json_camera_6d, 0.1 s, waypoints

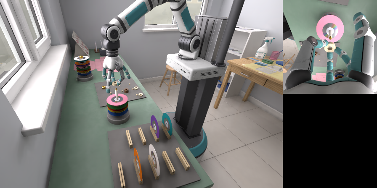R -143 -65 782, -2 84 54, -87 -28 41, 27, tips 0 -21 145, 90 -29 145, 13 17 146, -13 18 146, -91 -29 144. Base. Camera 606, 2 -84 -54
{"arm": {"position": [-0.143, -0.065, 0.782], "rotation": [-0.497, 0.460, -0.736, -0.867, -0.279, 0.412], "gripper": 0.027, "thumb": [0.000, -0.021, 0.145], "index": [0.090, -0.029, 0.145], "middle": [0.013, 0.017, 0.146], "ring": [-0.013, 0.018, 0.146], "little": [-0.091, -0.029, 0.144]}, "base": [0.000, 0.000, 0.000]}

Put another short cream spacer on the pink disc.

{"arm": {"position": [-0.140, -0.054, 0.776], "rotation": [-0.503, 0.462, -0.731, -0.864, -0.285, 0.415], "gripper": 0.013, "thumb": [0.000, -0.011, 0.140], "index": [0.089, -0.029, 0.145], "middle": [0.007, 0.010, 0.141], "ring": [-0.007, 0.010, 0.141], "little": [-0.089, -0.029, 0.145]}, "base": [0.000, -0.001, 0.000]}
